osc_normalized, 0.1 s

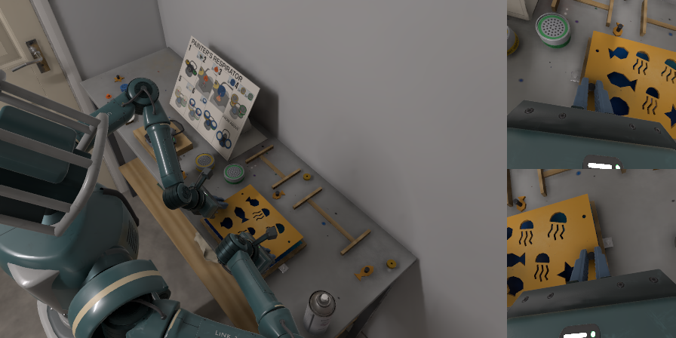R 429 -189 65, 58 -1 -81, 0 -100 1, 13. L 426 41 64, 66 1 -75, 1 -100 -1, 13. Base. Camera 85 -563 1049, 39 51 -77, 79 -62 0

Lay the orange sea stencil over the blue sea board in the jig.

[0.000, -0.003, -0.009, 0.000, 0.000, 0.000, 1.00, -0.002, -0.003, -0.007, 0.009, -0.008, 0.004, 1.00, 0.000, 0.000, 0.000]
